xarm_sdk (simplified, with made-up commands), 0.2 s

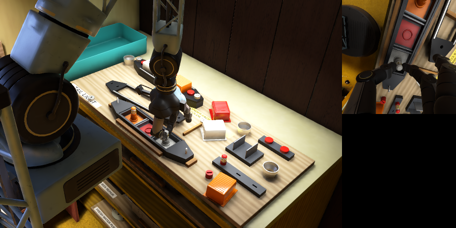R 491 23 72, 10 4 -99, 98 17 10, 9, tips 0 -17 173, 30 95 176, 0 16 177, -30 95 176. Base. Camera -221 -559 827, 63 50 -60, 64 -76 4
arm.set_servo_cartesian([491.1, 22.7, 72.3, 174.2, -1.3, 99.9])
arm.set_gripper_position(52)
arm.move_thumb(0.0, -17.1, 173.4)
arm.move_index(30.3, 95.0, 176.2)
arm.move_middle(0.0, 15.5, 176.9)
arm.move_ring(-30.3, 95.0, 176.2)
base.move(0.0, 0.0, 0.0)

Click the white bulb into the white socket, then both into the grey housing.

arm.set_servo_cartesian([492.3, 23.0, 69.6, 174.4, -1.2, 99.9])
arm.set_gripper_position(46)
arm.move_thumb(0.0, -17.4, 173.1)
arm.move_index(30.3, 95.7, 176.2)
arm.move_middle(0.0, 14.2, 176.6)
arm.move_ring(-30.3, 95.7, 176.2)
base.move(0.1, 0.0, 0.0)
